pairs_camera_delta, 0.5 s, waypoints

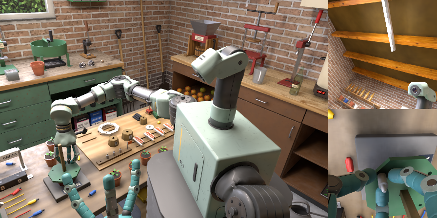R -426 228 1041, -3 93 36, 24 35 -90, 19, tips 0 -18 146, 15 9 146, -15 9 146. L -115 130 457, -16 -99 7, 32 -11 -94, 142, tips 0 82 147, 71 -41 147, -71 -41 147. Base. Camera 813, 5 -88 -48

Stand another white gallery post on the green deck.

R: position x=+50 y=-45 z=+18 grip=+1 index index_x=+0 index_y=+0 index_z=+0 middle middle_x=-1 middle_y=+1 middle_z=+1 | L: position x=+0 y=+0 z=+0 rotation rx=-0.6 ry=+0.1 rz=-0.1 | base forward=+0 left=+0 turn_left=+0.0
